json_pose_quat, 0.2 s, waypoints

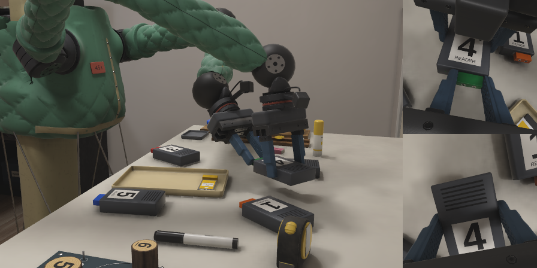R 933 -533 60, 19 -13 -97, -54 -84 0, 69. L 861 -499 67, 67 -44 -60, -55 -84 0, 33. Camera 1099 -1408 336, -36 90 -23, 93 37 0
{"right": {"position": [0.933, -0.533, 0.060], "rotation": [0.035, 0.952, -0.282, 0.112], "gripper": 0.069}, "left": {"position": [0.861, -0.499, 0.067], "rotation": [0.128, 0.857, -0.256, 0.429], "gripper": 0.033}}

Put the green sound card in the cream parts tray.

{"right": {"position": [0.934, -0.534, 0.060], "gripper": 0.058}, "left": {"position": [0.851, -0.493, 0.067], "gripper": 0.022}}
